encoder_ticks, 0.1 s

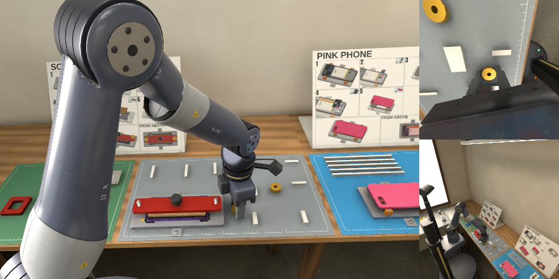R joints 58 35 99 0 47 29, 273 -345 14, -1 1 -100, -100 -5 1, 31. Torso joints 422. Base. Camera -196 -207 596, 79 -13 -60, -20 -98 -4
2710,2446,3170,2045,2582,2381,31,422,0,0,2048

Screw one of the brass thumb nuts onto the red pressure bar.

2711,2444,3172,2048,2579,2378,26,422,0,0,2048
